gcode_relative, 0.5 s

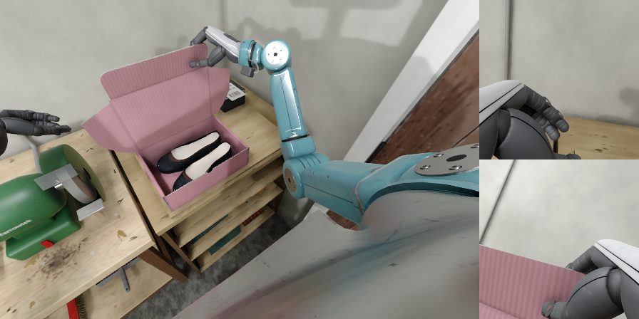R 605 -237 335, 52 65 -56, 70 6 71, 0, tips 16 39 124, 21 53 125, 3 49 125. L 614 107 278, 31 -72 -62, -92 -40 0, 30, tips 15 -25 124, 21 -69 126, 4 -69 125. Base. Head -34 52. Camera 99 -43 582, 51 -35 -78, -56 -83 0

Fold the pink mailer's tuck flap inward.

T1 G91 G1 X-23.3 Y-1.2 Z-17.3 A3.6 B-27.7 C4.2 S0.0
T1 M100 (thumb) -1.2 0.0 0.6
T1 M100 (middle) -0.4 0.3 1.2
T2 G91 G1 X0.3 Y-0.5 Z-0.4 A0.0 B0.0 C0.0 S29.9
